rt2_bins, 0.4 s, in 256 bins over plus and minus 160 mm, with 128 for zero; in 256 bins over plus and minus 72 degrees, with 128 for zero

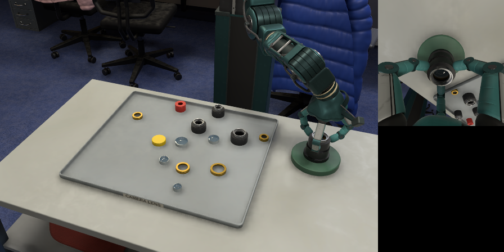R 464 337 67, 0 0 -100, 40 -92 0, 51, tips 0 -34 139, 30 17 139, -29 17 139. Base. Camera 1368 308 755, -75 -28 -60, -34 94 -1

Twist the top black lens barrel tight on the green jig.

0 127 129 128 128 128 40 174 128 126 126 134 132 131 122 131 130 128 128 128
